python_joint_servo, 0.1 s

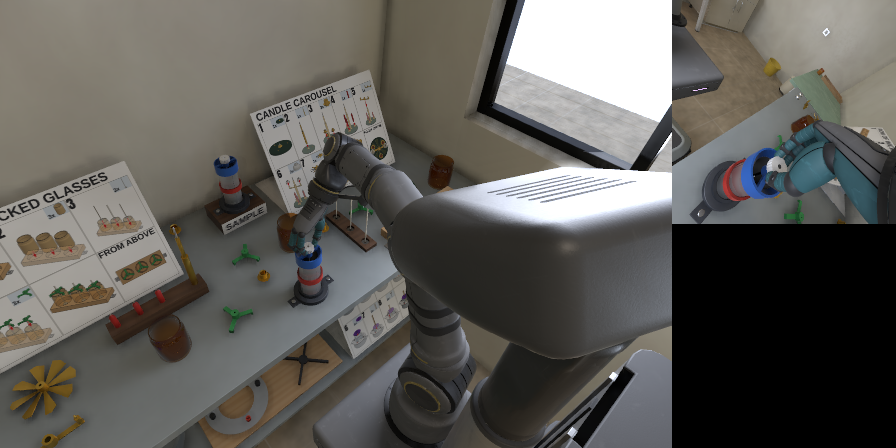R joints -13 10 -32 98 39 88 -121, 416 -2 163, 5 -1 -100, -7 100 -2, 17, tips 13 25 104, 18 54 105, 3 54 105. Torso joints 455. Base. Camera -68 330 816, 54 -46 -71, -64 -77 0
arm.servo_j([-0.225, 0.181, -0.561, 1.703, 0.687, 1.542, -2.107])
arm.gripper.move(0.017)
arm.move_thumb(0.013, 0.025, 0.104)
arm.move_index(0.018, 0.054, 0.105)
arm.move_middle(0.003, 0.054, 0.105)
torso.move(0.455)
base.move(0.000, 0.000, 0.000)

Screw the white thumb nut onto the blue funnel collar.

arm.servo_j([-0.231, 0.157, -0.565, 1.740, 0.692, 1.491, -2.062])
arm.gripper.move(0.002)
arm.move_thumb(0.014, 0.038, 0.100)
arm.move_index(0.017, 0.047, 0.103)
arm.move_middle(0.003, 0.050, 0.103)
